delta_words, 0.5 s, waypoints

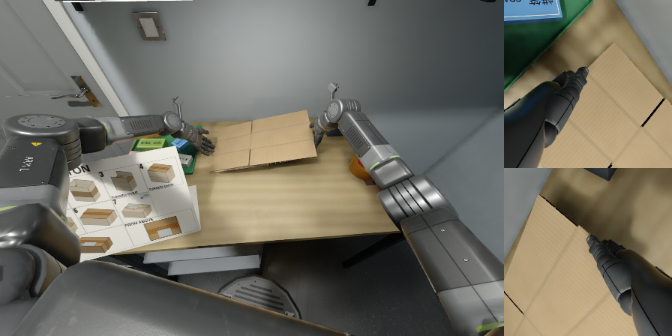R 173 505 574, -80 53 28, 60 73 32, 28, tips 56 103 75, 27 140 101, 5 152 103, -17 145 97, -40 121 87. L -135 548 589, 94 32 15, 35 -84 -41, 24, tips 55 -104 74, 27 -144 97, 7 -143 112, -16 -134 108, -40 -123 85. Base. Head 14 52. Camera 644, 0 79 62, 100 0 0

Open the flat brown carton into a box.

R right 19 up 16 near 4 tipaway 2 ccw 1 tipleft 19 close 3t498501500i499497505m500501499r500500500l501499502 L right 10 up 1 near 6 tipnear 1 cw 2 tipright 5 close 17t500500500i500500500m497513509r495507505l500500500 B500500500
